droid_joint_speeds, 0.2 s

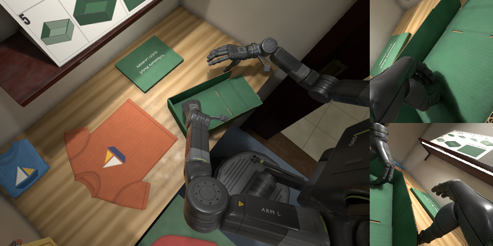R joints 26 22 -11 79 90 -50 -66, 582 -150 96, 43 52 -74, 47 58 67, 96, tips 15 -12 123, 21 106 124, 4 106 125, -13 107 121, -28 103 103. L joints 85 30 -117 84 73 -24 22, 529 80 17, 0 0 -100, -69 72 0, 28, tips 14 -25 123, 21 -66 124, 4 -70 125, -13 -73 122, -28 -75 110. Torso joints 323. Base. Camera 368 413 857, 19 -31 -93, -76 -64 6

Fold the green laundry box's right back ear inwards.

[-0.07, 0.01, -0.01, 0.11, -0.04, 0.03, 0.06, 0.00, 0.000, 0.000, 0.000, 0.000, 0.000, 0.000, 0.000, 0.000, 0.000, 0.000, 0.000, 0.000, 0.000, 0.000, 0.000, 0.00, 0.00, 0.00, 0.00, 0.00, 0.00, 0.00, 0.65, 0.000, 0.000, 0.000, 0.000, 0.000, 0.000, 0.000, -0.006, 0.001, 0.000, 0.000, 0.000, 0.000, 0.000, 0.000, 0.000, 0.000, 0.000, 0.00]
